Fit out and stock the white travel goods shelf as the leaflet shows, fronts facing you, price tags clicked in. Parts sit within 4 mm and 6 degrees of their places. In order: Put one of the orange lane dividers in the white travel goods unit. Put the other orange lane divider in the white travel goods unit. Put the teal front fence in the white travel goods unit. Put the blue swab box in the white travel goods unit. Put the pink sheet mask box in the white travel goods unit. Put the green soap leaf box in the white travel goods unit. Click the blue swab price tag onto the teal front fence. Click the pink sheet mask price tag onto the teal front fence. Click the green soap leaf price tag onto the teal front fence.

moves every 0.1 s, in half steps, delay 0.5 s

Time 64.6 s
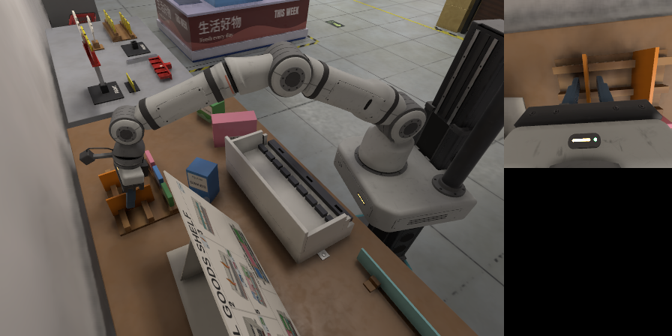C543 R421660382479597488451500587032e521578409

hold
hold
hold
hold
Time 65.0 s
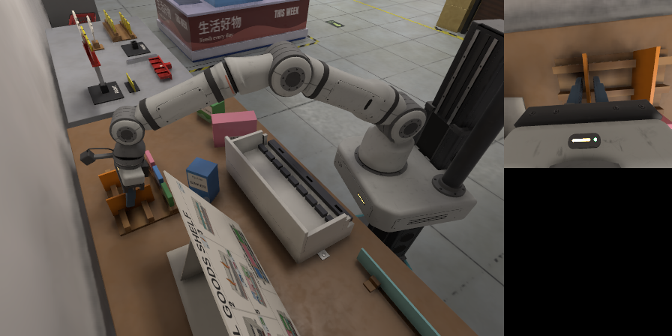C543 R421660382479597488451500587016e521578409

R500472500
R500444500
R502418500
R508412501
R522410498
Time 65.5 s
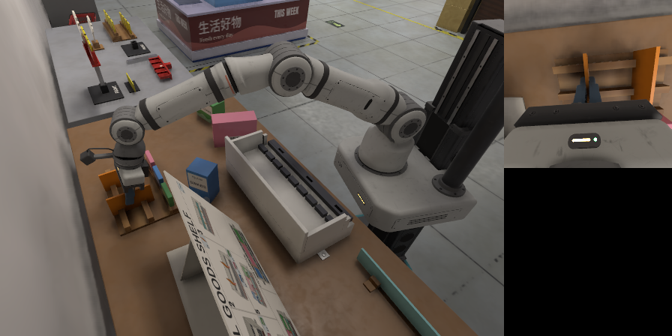C543 R421660382479597488451500587004e521578409

R542412497
R568428492
R590446490
R605466487
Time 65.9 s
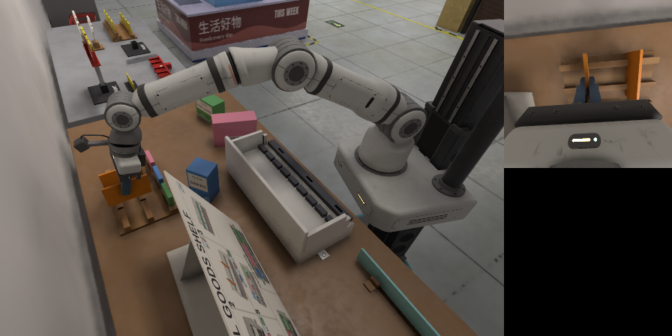C543 R421648382479597488451500587004e522575410

R612476488
R612484488
R612484488
R612484490
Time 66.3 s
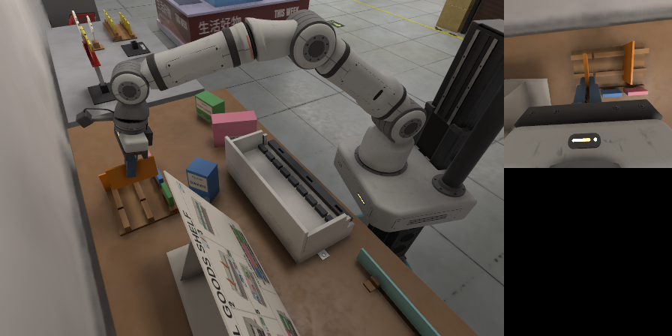C543 R431632381479597488451500587004e531562411

R614482488
R614484488
R612484488
R612484488
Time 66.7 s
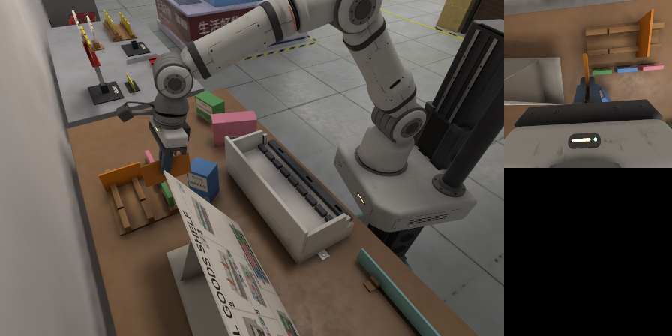C543 R454628378478597488451500587004e549544412

R612482488
R614482488
R612482488
R612484488
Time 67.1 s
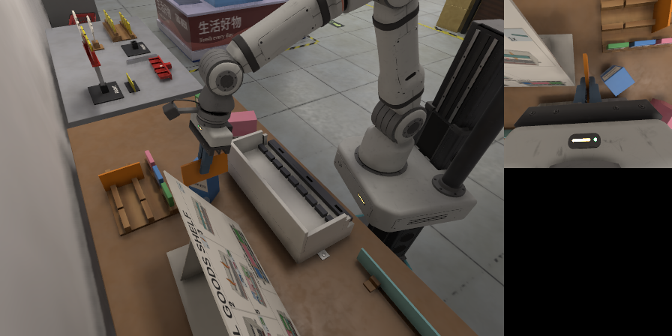C543 R477624375478597488451500587004e567533414

R612486488
R612496488
R606512489
R584546491
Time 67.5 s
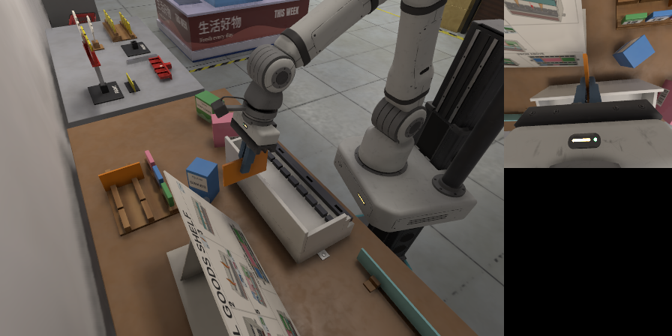C543 R500621373478597488451500587004e585526419

R558578494
R530592495
R509588496
R502568500
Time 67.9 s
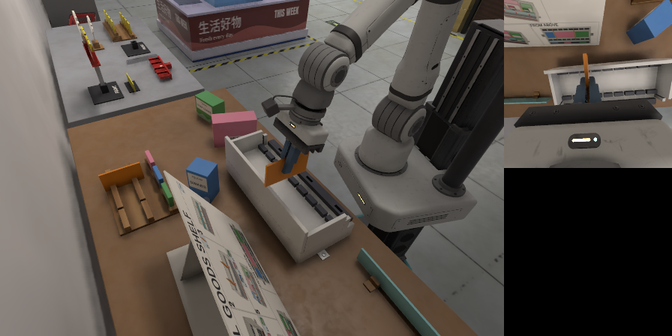C543 R525620370478597488451499587004e604522428

R500548500
R500522500
R500506500
hold
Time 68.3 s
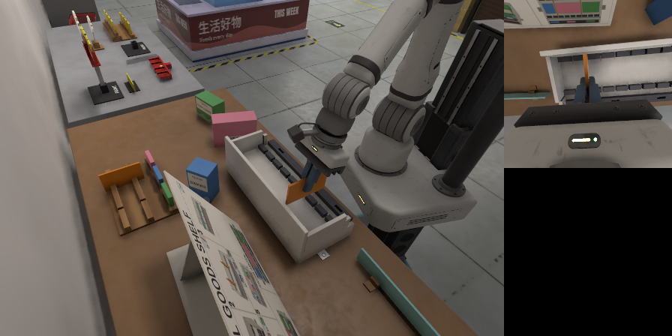C543 R533634369479597488451500587004e603523427

hold
R495508497
R493518495
R495522495
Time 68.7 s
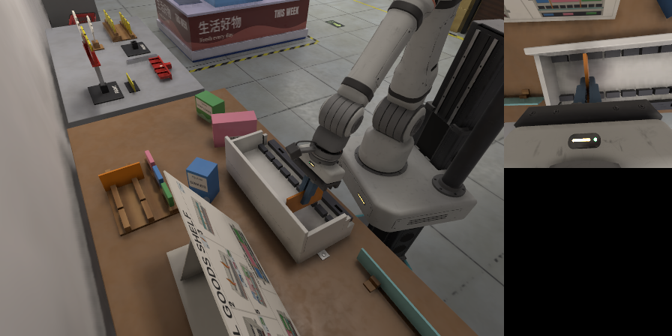C543 R533643369479597488451500587004e597523422

R498520498
R500520500
R500518500
R500512500
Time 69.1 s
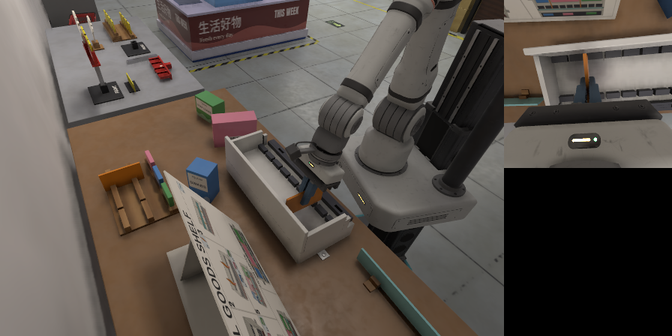C543 R533645368479597488451500587004e596524420

hold
hold
R500504500500500500522
hold
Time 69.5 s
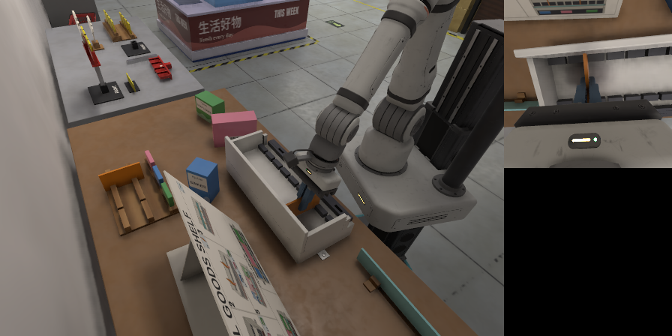C543 R532649368479597488451500587004e594524418

hold
hold
hold
hold
hold
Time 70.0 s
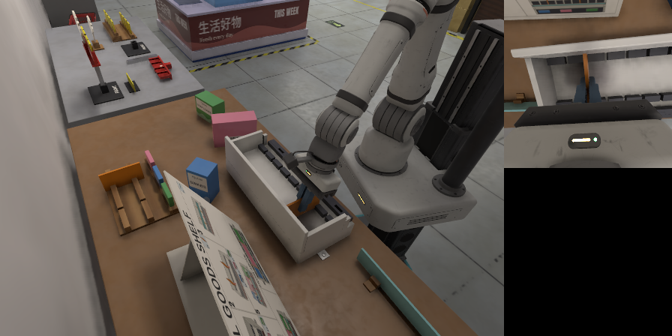C543 R532649368479597488451500587004e593524418

hold
R500472500
R498444500
R491420504
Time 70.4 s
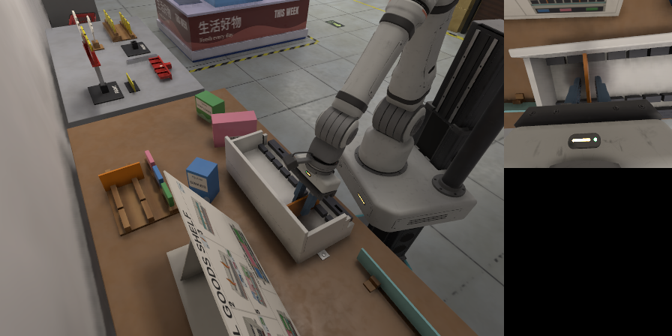C543 R532650368479597488451500587026e593525417

R477418508
R446436516
R415462523500500502500
R395488527498500502500
R390502530
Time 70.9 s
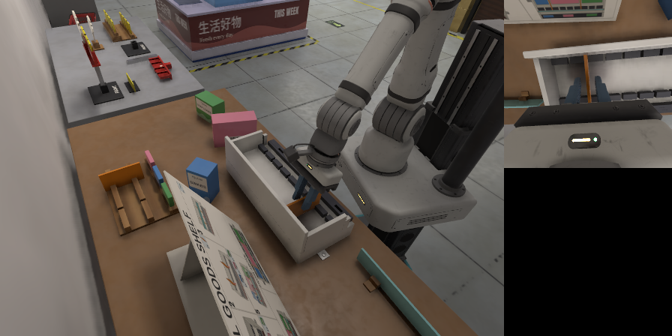C543 R532640368479597488451500587026e598523422

R388508532498500502500
R386510531499500504500
R388510530
R388508530499500504500
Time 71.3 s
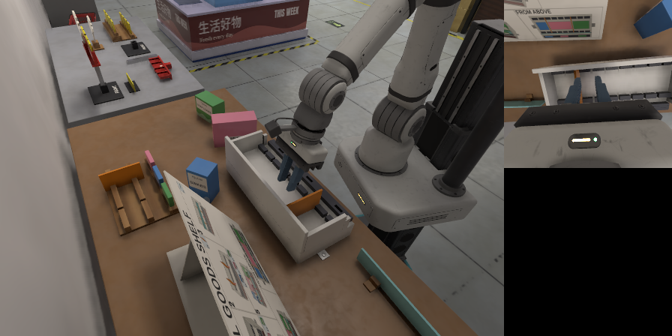C543 R519631372478597488451500587026e598523424

R388508530
R388508530499500504503
R388508530
R388508530499500504500
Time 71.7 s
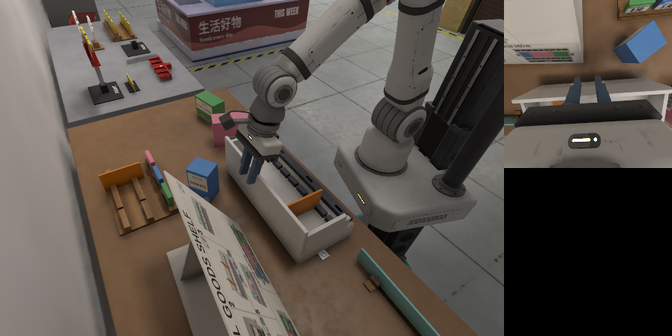C543 R496632378477596486450501587026e584526419

R388508530
R390508530499502504500
R390508530499502504500
R388508530499500504500
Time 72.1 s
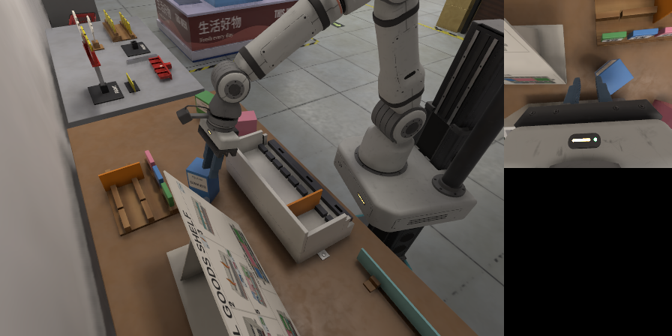C543 R474634385476596486450500587029e568532418

R388508530499500504500
R388508530499500504500
R390508530
R391510530499500504500
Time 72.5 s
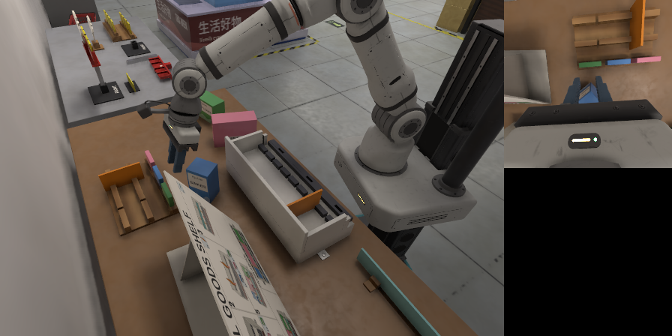C543 R451636391474595485451500587029e552541418

R399518528
R417526523
R450534513498500502500
R480534504
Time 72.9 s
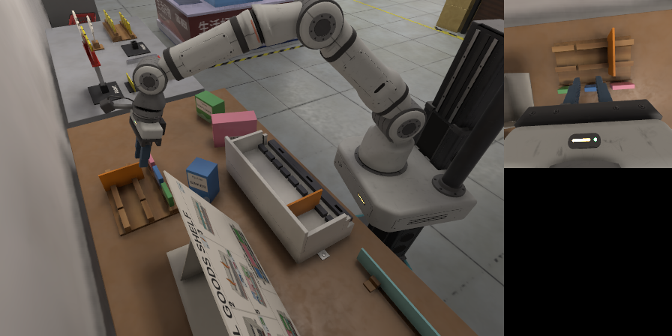C543 R428638397472595484450500587029e535555419

R498520500
hold
hold
hold
